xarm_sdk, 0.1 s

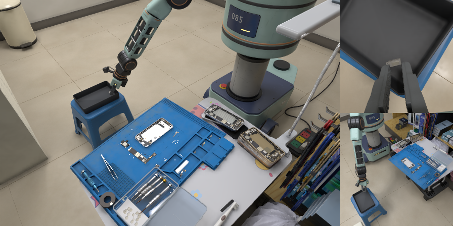R 602 -406 279, 40 -29 -87, -71 -69 -9, 16. Camera 945 521 1083, -44 -55 -71, -77 63 -1
arm.set_servo_cartesian([601.6, -406.0, 279.3, -173.9, -29.0, -48.8])
arm.set_gripper_position(170)

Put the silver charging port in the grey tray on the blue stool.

arm.set_servo_cartesian([587.7, -395.8, 277.5, -174.2, -27.3, -48.6])
arm.set_gripper_position(151)
